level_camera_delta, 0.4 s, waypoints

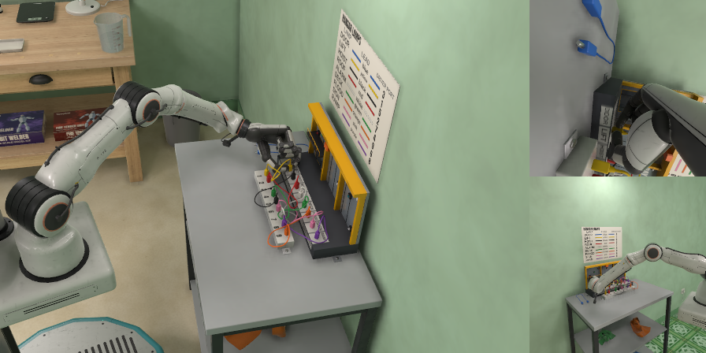R 139 1182 1415, 51 47 -72, 84 -10 53, 0, tips 25 51 154, 26 79 156, 10 64 89, -15 61 79, -31 60 72. Base. Camera 2033, 3 65 76, 100 -4 0

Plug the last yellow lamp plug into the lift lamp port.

R501500499500500500502t500497500i500503500m500500500r500500500l501500500 B500500500
